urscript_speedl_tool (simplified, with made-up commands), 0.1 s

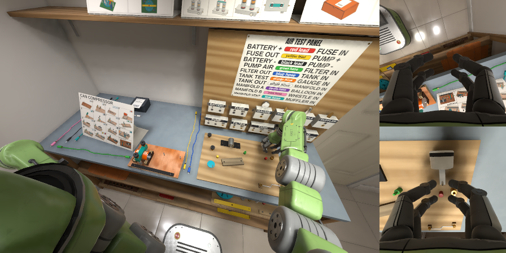R 479 680 430, 0 100 -1, 98 0 -20, 22, tips 19 -19 146, 18 19 147, -18 19 147, -18 -19 147. L -532 599 218, -10 99 6, -84 -12 53, 37, tips 18 27 146, 18 -27 147, -18 -26 146, -18 26 146. Base. Camera 747, 0 74 67, 100 0 0

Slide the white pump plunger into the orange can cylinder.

right: speedl(in_tool([0.021, -0.006, 0.092, 0.00, 0.00, 0.00]), a=5)
right: rq_move(209)
right: set_thumb([0.000, 0.000, 0.000])
right: set_index([0.000, 0.000, 0.000])
right: set_middle([0.000, 0.000, 0.000])
right: set_ring([0.000, 0.000, 0.000])
left: speedl(in_tool([-0.003, 0.001, 0.001, 0.00, 0.00, 0.00]), a=5)
left: rq_move(179)
left: set_thumb([0.000, 0.000, 0.000])
left: set_index([0.000, 0.000, 0.000])
left: set_middle([0.000, 0.000, 0.000])
left: set_ring([0.000, 0.000, 0.000])
set_base([0.000, 0.000, 0.00])
